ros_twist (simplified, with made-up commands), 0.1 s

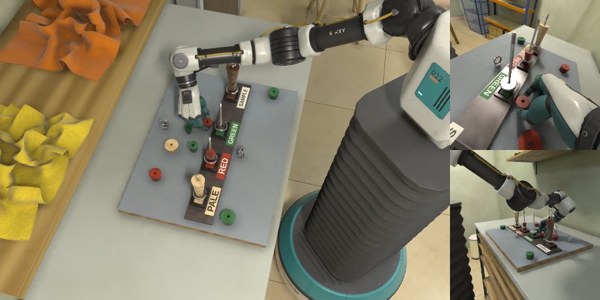R 415 -438 41, -30 23 -92, 63 78 -1, 13, tips 15 26 124, 15 66 125, 7 44 69, -10 40 62, -21 40 56. Base. Camera 754 261 1162, -26 -44 -86, -86 50 0

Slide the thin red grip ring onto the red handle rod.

twist: {linear: {x: -0.006, y: 0.001, z: 0.004}, angular: {x: 0.00, y: 0.00, z: 0.00}}
gripper: {position: 0.000}
thumb: {thumb_x: 0.000, thumb_y: 0.000, thumb_z: 0.000}
index: {index_x: 0.000, index_y: 0.000, index_z: 0.000}
middle: {middle_x: 0.000, middle_y: 0.001, middle_z: -0.012}
ring: {ring_x: 0.000, ring_y: 0.000, ring_z: -0.012}
little: {little_x: -0.007, little_y: 0.001, little_z: -0.012}
cmd_vel: {linear: {x: 0.000, y: 0.000}, angular: {z: 0.00}}
